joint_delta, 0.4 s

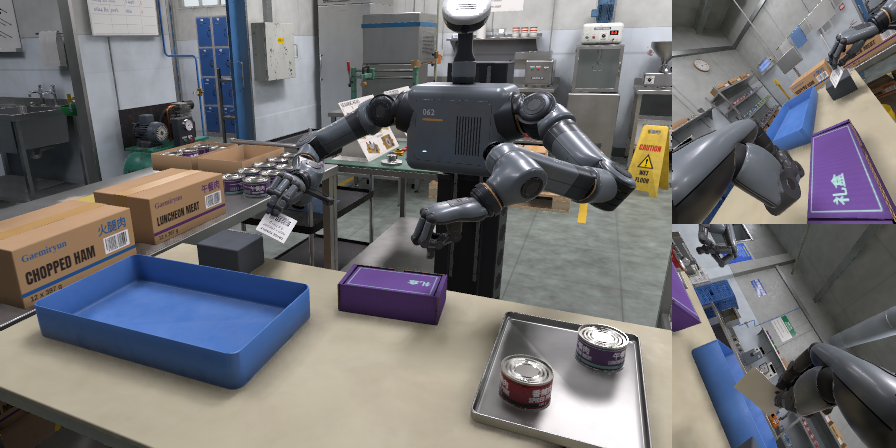R joints 2 65 -25 113 -55 -22 90, 611 -254 998, 84 -9 -54, 52 45 73, 0, tips 17 43 124, 24 55 124, 6 53 125, -14 43 56. L joints 41 50 -26 96 83 -55 -22, 673 150 990, 20 -28 -94, -56 76 -34, 0, tips 36 -44 84, 22 -35 118, 6 -44 75, -13 -40 67. Torso joints 634. Base. Camera 1543 490 1371, -80 -50 -32, -52 85 -2

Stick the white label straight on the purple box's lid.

R639349359450488433426500t505527487i499486494m500486492r500500500 L501500500500501499500500t495505495i501486506m500500500r500500500 T499 B500500500
